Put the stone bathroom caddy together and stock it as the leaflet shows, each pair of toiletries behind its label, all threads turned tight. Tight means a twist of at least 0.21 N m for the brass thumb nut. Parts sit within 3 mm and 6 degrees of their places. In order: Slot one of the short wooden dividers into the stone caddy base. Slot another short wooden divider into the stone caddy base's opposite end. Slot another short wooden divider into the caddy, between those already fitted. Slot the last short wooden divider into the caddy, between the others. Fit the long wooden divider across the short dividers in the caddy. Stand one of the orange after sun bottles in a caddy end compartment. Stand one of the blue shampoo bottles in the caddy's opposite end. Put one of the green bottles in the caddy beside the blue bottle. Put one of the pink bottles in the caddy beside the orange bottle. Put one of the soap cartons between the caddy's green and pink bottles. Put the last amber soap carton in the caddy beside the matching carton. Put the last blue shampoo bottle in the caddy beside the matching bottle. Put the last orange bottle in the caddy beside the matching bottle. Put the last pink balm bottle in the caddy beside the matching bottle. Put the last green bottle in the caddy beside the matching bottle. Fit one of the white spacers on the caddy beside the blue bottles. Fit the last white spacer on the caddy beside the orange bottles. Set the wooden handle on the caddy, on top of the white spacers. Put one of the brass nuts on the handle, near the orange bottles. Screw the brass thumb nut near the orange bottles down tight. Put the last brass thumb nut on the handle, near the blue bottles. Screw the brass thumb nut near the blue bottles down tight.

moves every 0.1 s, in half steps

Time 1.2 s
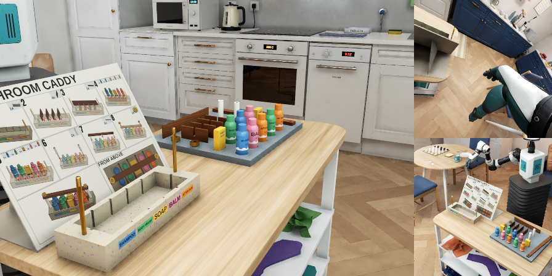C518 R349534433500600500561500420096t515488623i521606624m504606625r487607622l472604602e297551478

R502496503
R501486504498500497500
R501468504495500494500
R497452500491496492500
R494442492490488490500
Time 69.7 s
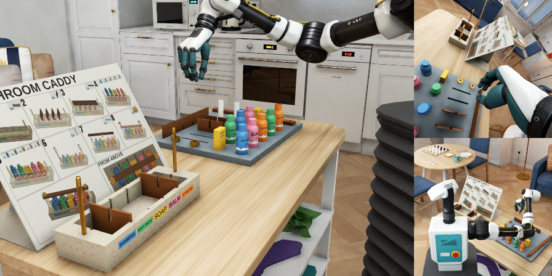C518 R495555559503600496435499424014t515532624i523562626m506562625r490540567l479539560e586531568

hold
hold
hold
hold
R511500504
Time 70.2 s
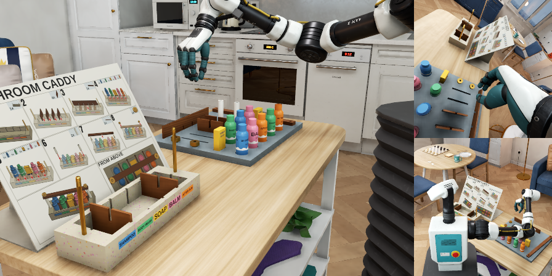C518 R495555559503600496435499424014t515532624i523562626m506562625r490540567l479539560e585531568

R513510507501500502500
R517522512502498503500
R523540520502496503500
R528554526504494505500
R535570531504490505500
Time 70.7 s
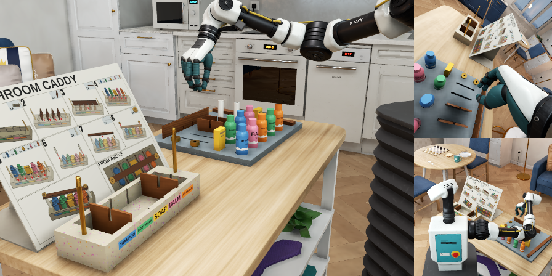C518 R497565563502600497439499421014t515532624i523562626m506562625r490540567l479539560e589531570

R537578532505488506500t500499500
R539576531506488505500
R538566526505490504500
R533550520504494505500
R525536513
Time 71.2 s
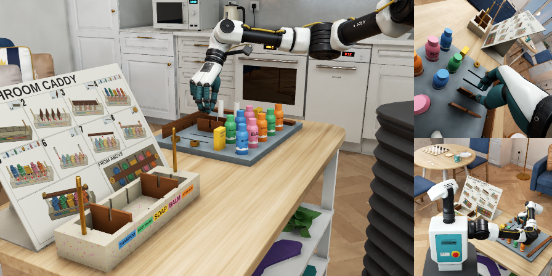C518 R503582568500600500447500415015t515531624i523562626m506562625r490540567l479539560e595531573

R517520509502500503500
R514508505
R511502501
hold
hold
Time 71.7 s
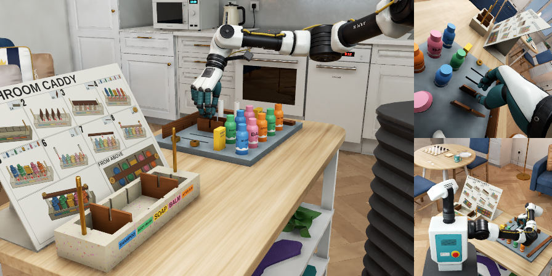C518 R504585569500600500448500415015t515531624i523562626m506562625r490540567l479539560e596533573

hold
hold
hold
R512494506
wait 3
R511504504
R511518504
R510532503
R510538503
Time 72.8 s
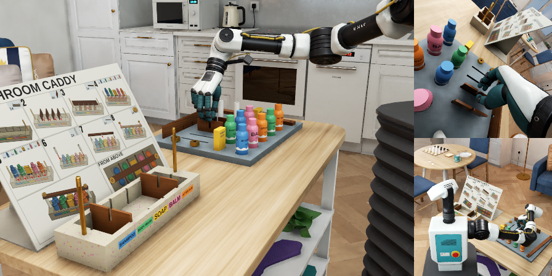C518 R504589569500600500447500415015t515531624i523562626m506562625r490540567l479539560e595535571

R510534503
R510526503
R510514503
R510506503
hold
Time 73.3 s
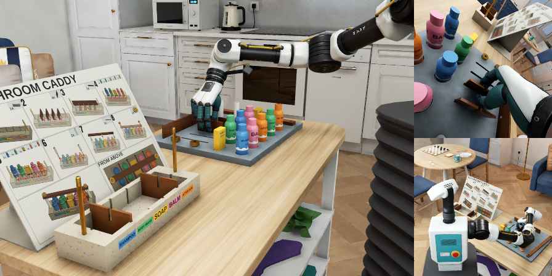C518 R504597569500600500447500415015t515531624i523562626m506562625r490540567l479539560e594540569

R510496503
hold
Rt500505500i500494500m500495500
hold
Ri500493499m500495500
Rt500504500i500493499m500495500
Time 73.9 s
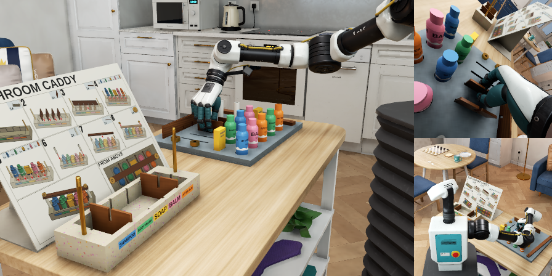C518 R504597569500600500447500415007t515535624i523557626m506558625r490540567l479539560e594540568

Rt500504500i500494500m500495500
Rt500499500i501500500m500495500
Rt500504499i499497499m500499499r500500499
Rt501513496i498493497m500496497r500500497l500501498
Rt502521492i497490495m500492495l500500497
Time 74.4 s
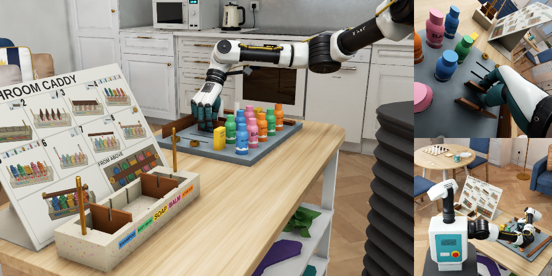C518 R503597569500600500447500415002t515537624i524554626m506554625r490540566l479539559e594540568

Rt502521491i497489495m499491495r500500497l501500497
Rt502521492i497487495m499490495r500500497l501500498
Rr500500497l501501498
Rt503519492m500489495r500500497l500500498
Rr500500497l500500498
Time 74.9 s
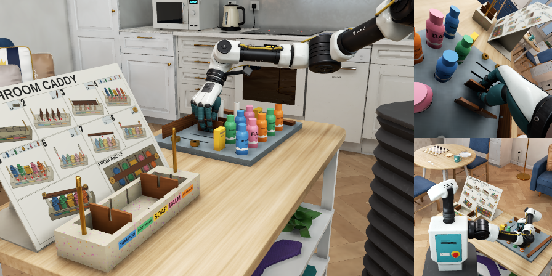C518 R503597569500600500447500415000t515539624i524554626m506554625r490540561l479540555e594540568

hold
R510492503t502520492r500501497l500501498
R511480504
R511466504
R508446501r499501498l500501499
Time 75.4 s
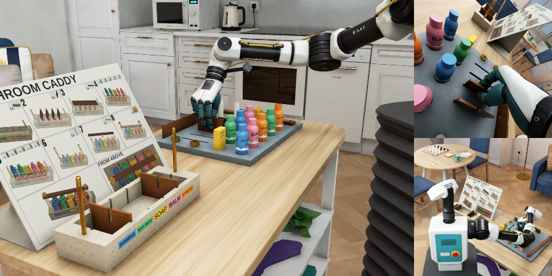C518 R503595569500600500447500415000t515539624i524553626m508554625r491541558l479540552e595539569

R500432497502506503500
R481424482501514504500
R463424465500522503500i497488495r500502499l500501499
R459424448500530503500
R465422439498534504500
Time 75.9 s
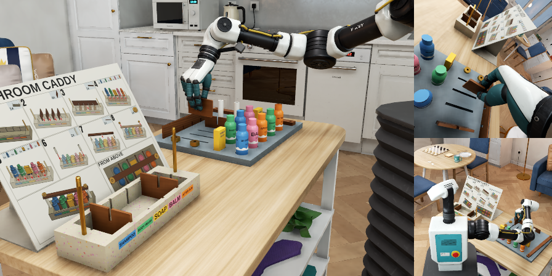C518 R496578562500600499437499422000t515539624i523553626m508553625r490543556l478542551e591537569

R481422434499538506500
R496424430498538504500
R510430434498532504500
R517440441498524504500
R520452451500518503500
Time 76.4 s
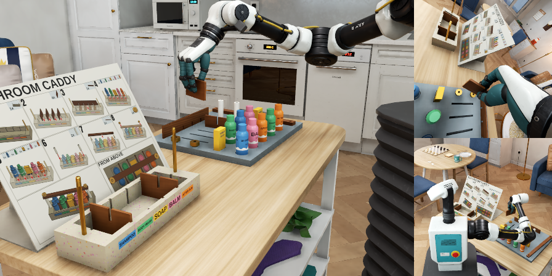C518 R493559543496600498418496443000t515539624i523553626m508553625r490543556l478542551e592535570

R520464464498512501500
R515480481
R511492494
hold
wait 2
Rt503520492
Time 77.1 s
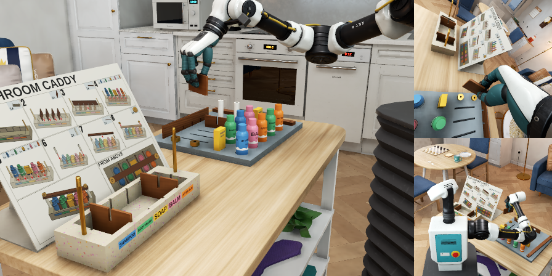C518 R495556540496600497416495446000t515539624i523553626m508553625r490543556l478542551e593534571

B500500503
B500500512
B500500526
B500500540
B500500553
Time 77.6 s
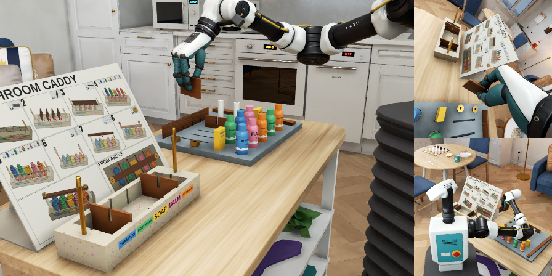C518 R489556527496600497421495439000t515539624i523553626m508553625r490543556l478542551e585534567

B500500563
B500500571
B500500577
B500500579
B500500578
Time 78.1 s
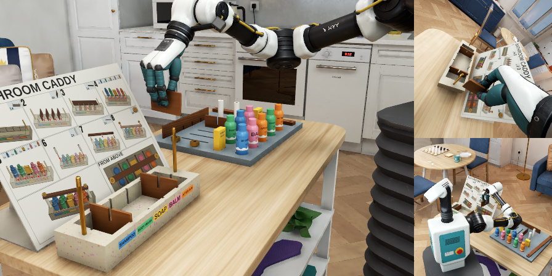C518 R477556488497600496437496422000t515539624i523553626m508553625r490543556l478542551e560534548

B500500576
B500500571
B500500561
B500500551
B500500539
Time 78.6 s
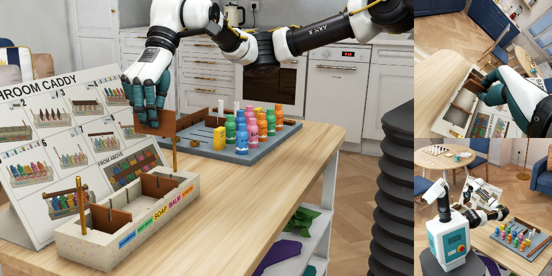C518 R475556445498600496459496409000t515539624i523553626m508553625r490543556l478542551e542534526

B500500525
B500500511
hold
Rt504520492i498489495m498489494
hold
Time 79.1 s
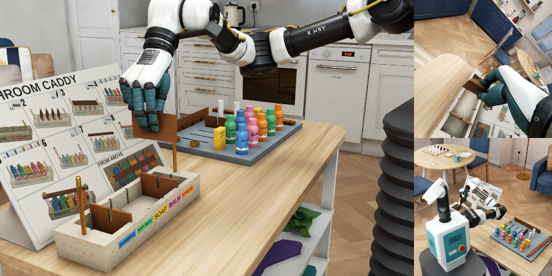C518 R476556440498600496461495408000t516539624i524553626m507553625r490543556l478542551e539533521

hold
hold
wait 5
R498510501
R492522496500502500500
R484540489500504500500
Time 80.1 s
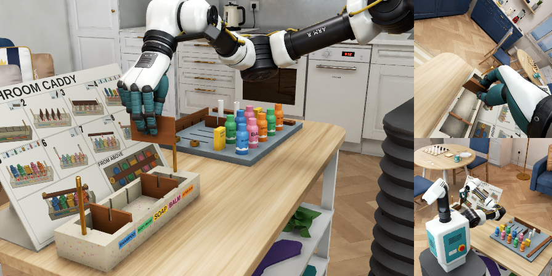C518 R475558439499600496461495408000t516539624i524553626m507553625r490543556l478542551e539537518

R476552486503506500500
R470568481503506500500
R466574479502508499500
R468572479502508499500
R474562482503506500500
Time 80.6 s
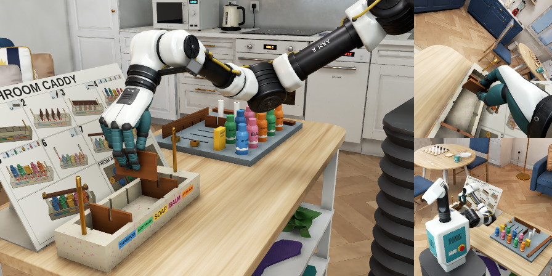C518 R466574434500600497456497410000t516539624i524553626m507553625r490543556l478542551e541552501

R481548489501504502500
R489534496
R498522501
R502512503
R504506502
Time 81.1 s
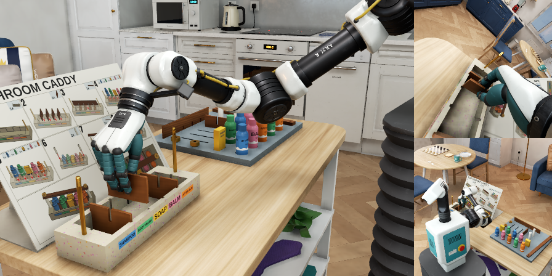C518 R463583432500600497455498411000t516539624i524553626m507553625r490543556l478542551e542555495

R504502502
hold
hold
hold
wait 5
R505504504501502502500
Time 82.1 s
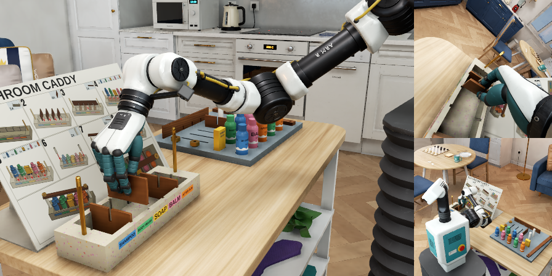C518 R463583432500600497455498411000t516539624i524553626m507553625r490543556l478542551e542555495

R505508504504502502500
R505508504
R505504504501500502500
R504502502
R503502500
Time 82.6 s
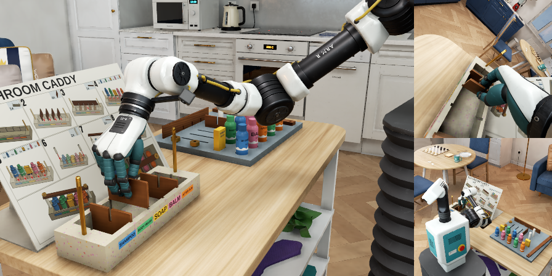C518 R463585432499600499454498411000t516539624i524553626m507553625r490543556l478542551e543556495

R504500502
R506500505
R505500504
R502500499
R503500500
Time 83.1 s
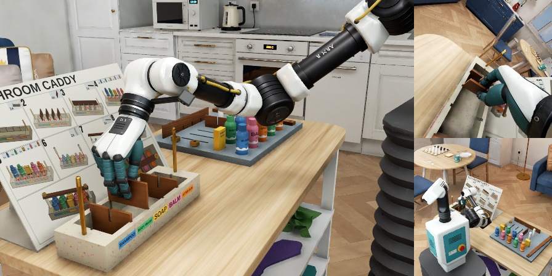C518 R462585432499600499454498411000t516539624i524553626m507553625r490543556l478542551e543557494

R506500505
R506500505
R503500500
R500500503
R501500507
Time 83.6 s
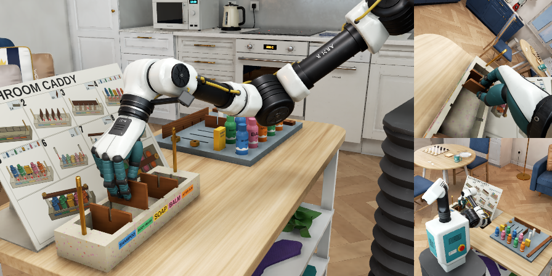C518 R462586432499600499454498411000t516539624i524553626m507553625r490543556l478542551e543557494

R505498504
R512500499
R507502499
R499502506
R501504504
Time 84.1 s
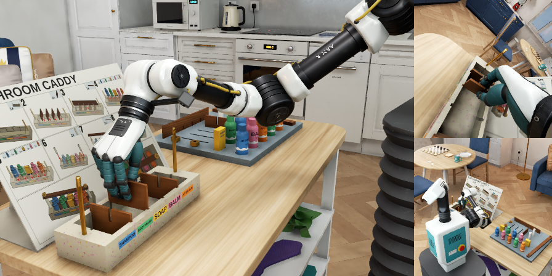C518 R462586432499600499454498411000t516539624i525553626m507553625r490543556l478542551e543557494

R505504504
R507506502
hold
hold
hold
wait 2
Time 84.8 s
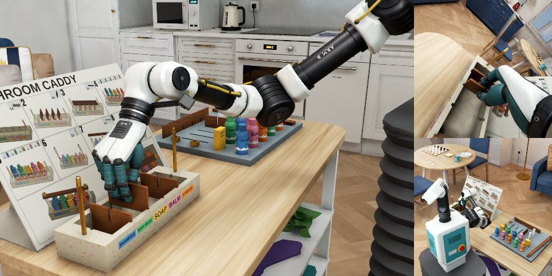C518 R463587432499600499454498411000t516539624i525553626m507553625r490543556l478542551e544557494

R504498502
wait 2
R506506501
R506516501
R504526502
R504528502
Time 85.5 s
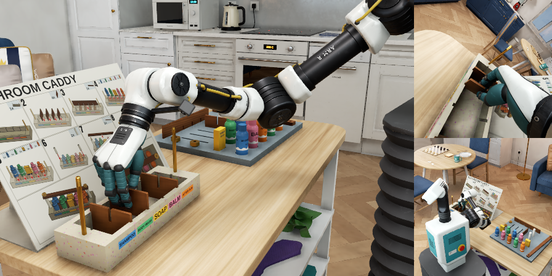C518 R463591432499600499454498411000t516538624i525553626m507553625r490543556l478542551e544558494

R504524502
R505518504t503515495i498492497m498492496
Rt501505498i499497499m499497498
Rt500499500i500501500m500501500
R504498502t500497500i500503500m501503500
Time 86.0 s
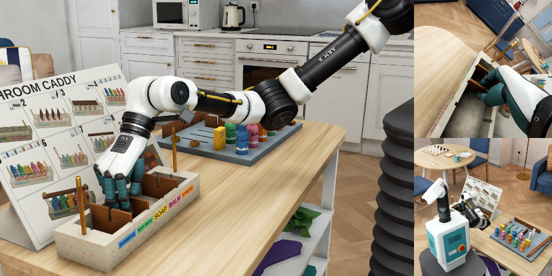C518 R463594432499600499454498411003t516537624i525554626m507554625r490543556l478542551e545559493

Rt500496500i500506500m501505500
Rt500494500i500510500m500508500r500498504l500498503
Rt499496500i499506500m499506500r500499504l500499503
Rt499499500i499502500m499503500r500498507l500499504
Rr500500504
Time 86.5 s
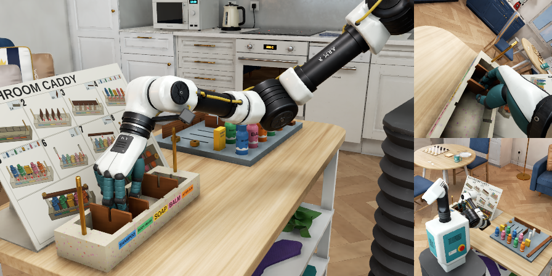C518 R463594432499600499454498411015t515531624i524562626m507562625r490542560l478541554e545559493

Rr500500504l501498504
Rr500500502
Rr500500502l501499503
hold
Rr500499501l500500502
R504492502r500499501
